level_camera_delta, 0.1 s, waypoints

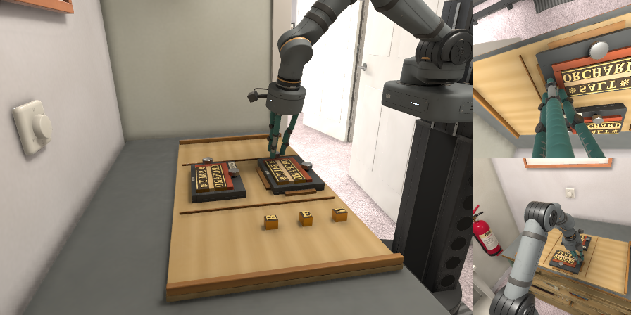R 107 317 850, -12 97 19, 56 23 -80, 28. Base. Camera 1182, -1 37 93, 100 3 0

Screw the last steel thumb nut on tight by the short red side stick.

R499499500500502501494 B500501500
